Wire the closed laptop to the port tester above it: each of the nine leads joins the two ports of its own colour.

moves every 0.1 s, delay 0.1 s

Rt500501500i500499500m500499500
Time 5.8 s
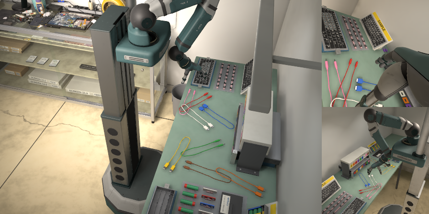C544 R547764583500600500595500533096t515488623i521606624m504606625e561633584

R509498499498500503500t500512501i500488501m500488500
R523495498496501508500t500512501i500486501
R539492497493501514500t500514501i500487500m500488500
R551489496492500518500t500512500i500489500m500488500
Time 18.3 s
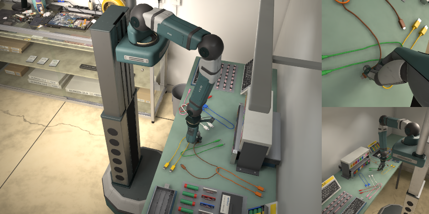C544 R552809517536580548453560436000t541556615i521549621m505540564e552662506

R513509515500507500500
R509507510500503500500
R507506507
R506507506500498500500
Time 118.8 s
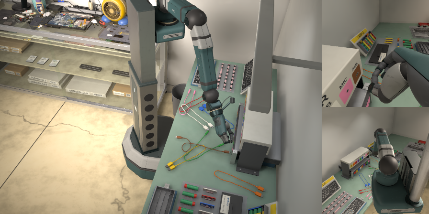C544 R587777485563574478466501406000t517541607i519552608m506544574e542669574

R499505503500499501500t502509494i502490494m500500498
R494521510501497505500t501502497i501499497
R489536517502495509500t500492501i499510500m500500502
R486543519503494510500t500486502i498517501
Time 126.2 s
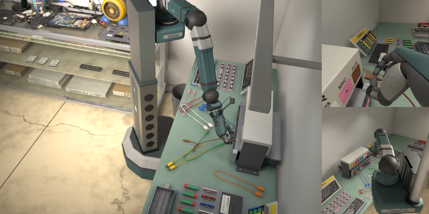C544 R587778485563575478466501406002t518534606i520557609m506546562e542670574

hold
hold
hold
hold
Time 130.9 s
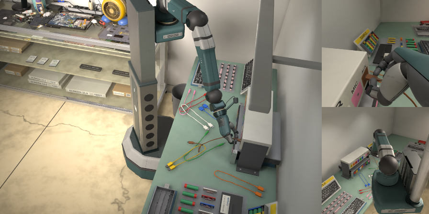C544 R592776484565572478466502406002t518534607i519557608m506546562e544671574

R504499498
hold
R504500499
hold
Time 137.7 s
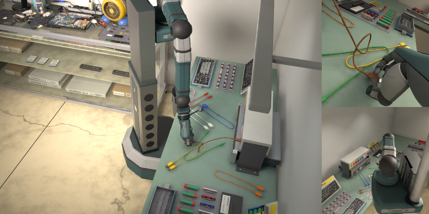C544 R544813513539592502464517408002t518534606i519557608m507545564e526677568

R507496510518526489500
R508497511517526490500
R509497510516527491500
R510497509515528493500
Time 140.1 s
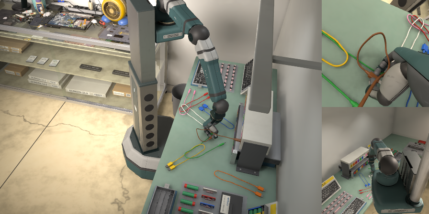C544 R572813519529589465449545573001t519534606i519556608m507545563e548690575

Rt499502498i500502498m500499507
R500501500t499494500i499510500m500498508
Rt499492500i499511500m500500506
R499501500t499492501i499511501m500500503
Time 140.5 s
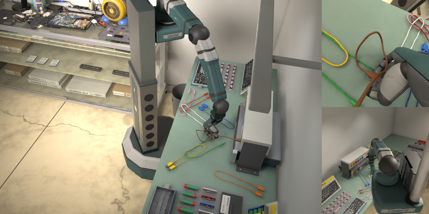C544 R573813519529589465449545573008t518529606i518562606m507543571e548690575

R499501501t499497501i498509502m499501504
R499501501t499500500i498508502
Ri499507502m500500502
hold
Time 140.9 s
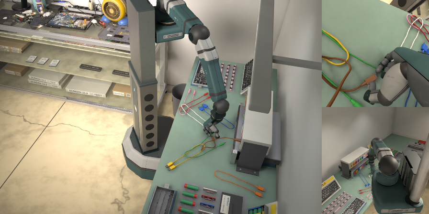C544 R573812519529589465449545573014t517526607i517568607m506544574e548689575

Ri499505502
Ri499504502
hold
Ri499503502
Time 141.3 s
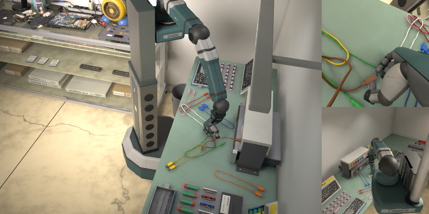C544 R573812519529589465449545573014t517526606i517568607m506543574e548689575

hold
R499502501
R499498501i499502502
R500494503499499499500
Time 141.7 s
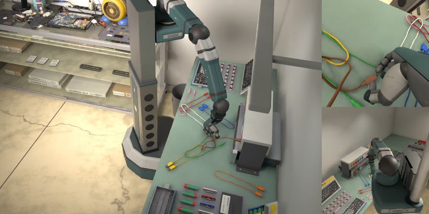C544 R572812519529589465449545573015t517526606i517569609m506543574e548689575

R502489507498497499500
R504486512497494498500i500499499
R506484516495491497500i501497498
R506485520494487496500
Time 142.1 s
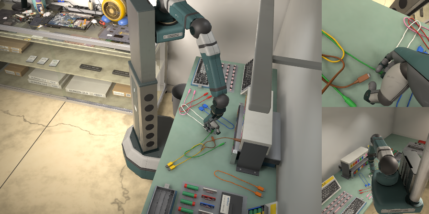C544 R575805525536586463444552565014t517526606i517568608m506543574e550677576

R504487523494481495500
R502489524493475495500
R501490523493473496500
R500492521493474497500
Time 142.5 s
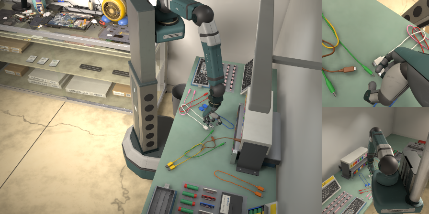C544 R576800535554579471429561536014t517526606i518567608m506543574e551664579

R500494517494477498500
R500496513496483499500
R500498507498492499500
hold
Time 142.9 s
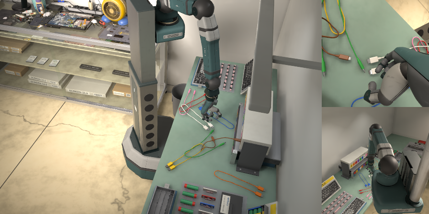C544 R576799540561577479425564518014t517526606i518567608m506543574e550659580

R500500500500500500500
hold
R500500499499497500500t500498500i499502500
R499499498497489500500
R498499497495480500500
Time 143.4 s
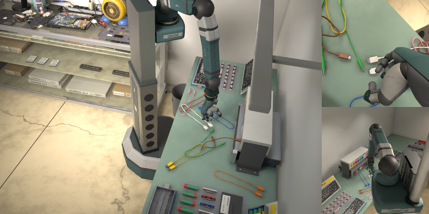C544 R576799540562576480425564514015t517525606i517568608m506543574e550659580

R498498495492472500500i500501500
R497498495490466501500
R497497495488464502500
R498497495488464503500
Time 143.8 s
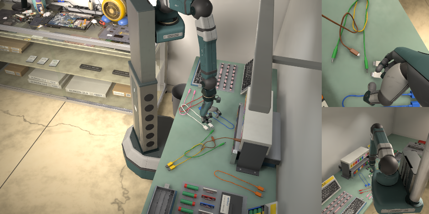C544 R576798539565576499427563473017t517525606i517570608m506543574e547658579

R499497496488465505500
R499497496487465506500
R500497496487465507500
R500497497487465508500
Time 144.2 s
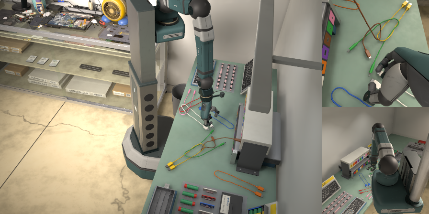C544 R575797537555582517449549429017t517525606i517570608m506543574e545658578

R500497498486465509500
R500497498486466510500
R501497498486467511500
R502497498485467512500
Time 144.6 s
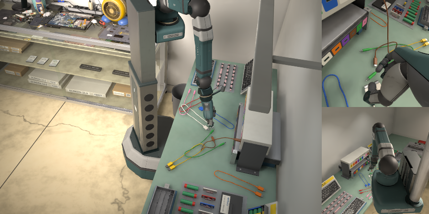C544 R574796536533592522487527405017t517525606i517570608m506543574e545657578

R502497499485467513500
R501498499485468513500
R501499498484469514500
R501501495483469515500
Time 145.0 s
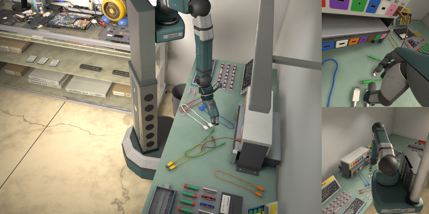C544 R573795535503600506536505407017t517525606i517570608m506543574e546657579

R500505490482470515500
R499509485480472516500
R498513478479473517500
R498516472478475518500
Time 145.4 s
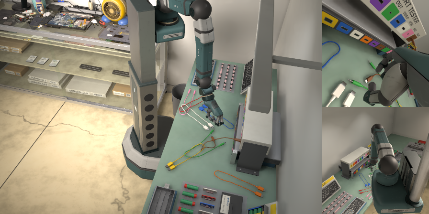C544 R572798529486597479568495427017t517525606i517570608m506543574e547663577

R497519469477477518500
R497519471477479518500
R497516475480483517500
R497512482485488513500
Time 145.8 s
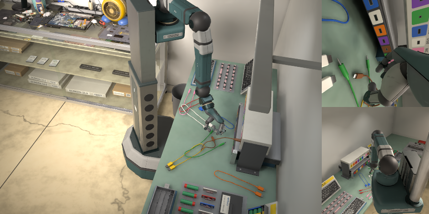C544 R571805515475578443589496456017t517525606i517570608m506543574e547678575

R498506491492494507500
hold
R500500500
hold
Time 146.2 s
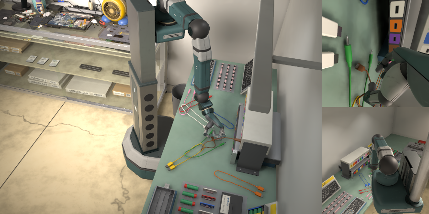C544 R570807511474570433593500463017t517525606i517570608m506543574e547682574

R501501502
R505506509500499500500
R508511514500498500500
R507513512500498500500
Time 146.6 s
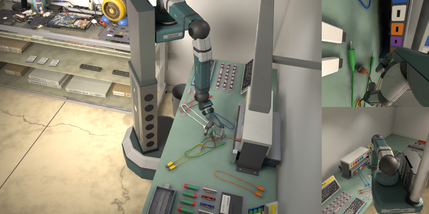C544 R572809514475570433594500465017t517525606i517570608m506543574e548684575

R505513506
R502511503
R501508501
hold
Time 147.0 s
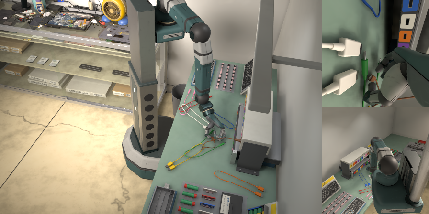C544 R573814515476570433594500466017t517525606i517570608m506543574e549688575

R500501500
hold
hold
hold
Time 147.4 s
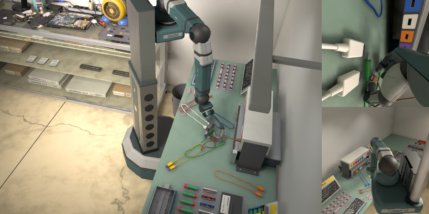C544 R573814515476570433594500466017t517524606i517570608m506543574e549688575

Rt501500500
hold
R501500500500500500500t501505500i501495500
R502500500
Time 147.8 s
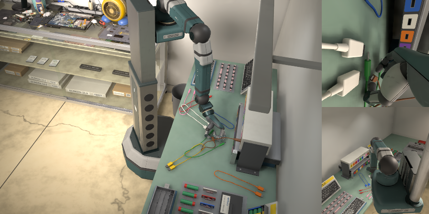C544 R573814515476570433594500466015t517525606i517569608m506543574e549688575

R503500500i501495500
R503500500500499500500i500495500
R503500500i500495500
R502500500t500502500i500495500
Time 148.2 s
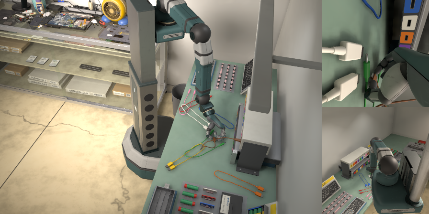C544 R575814515476570433594500467008t517530606i518561608m506543574e550688576

R502501500t500503500i500495500
Rt500504500i500495500
Rt501504500i501495500
R499501501t500501499i500498499
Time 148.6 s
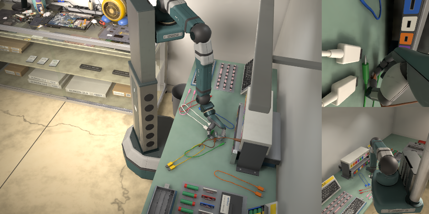C544 R575814515476570433594500467003t517532607i518558609m506543574e550688576

Rt501503498i501496497m500500498
Rt501506497i502493496m500500497
Rt501507497i502492496m500500497
Rm500500497
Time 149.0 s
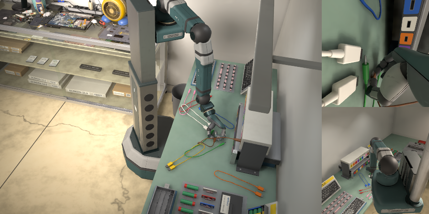C544 R575814515476570433594500467002t518534606i519557608m506543571e550688576

Rm500500497
Rm500500497
Rt500506497m500500497
hold
Rm500500497
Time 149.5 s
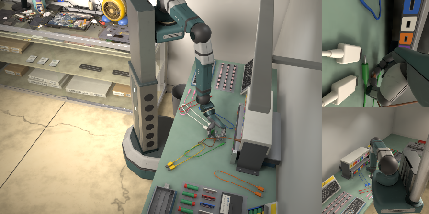C544 R575814515476570433594500467001t518534606i519558608m507544567e550688576

R500501500503502499500
R500501500507505497500m500500497
R500501499512508494500
R500501499516512492500
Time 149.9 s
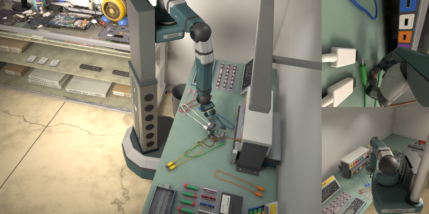C544 R575814516476579444591499458001t518534606i519558608m507544564e550686576

R500501499517514491500m500501499
R500502499517516491500
R501501499516517490500m500501499
R501501499514518489500
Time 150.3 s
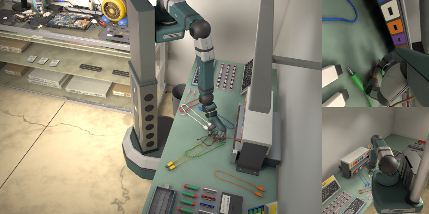C544 R575815516477592468580499441002t518534606i519558608m507545563e549682575

R501501499513519489500
R500501499512519489500
R500501499510519488500
R500501500509520488500t500504498i500494497
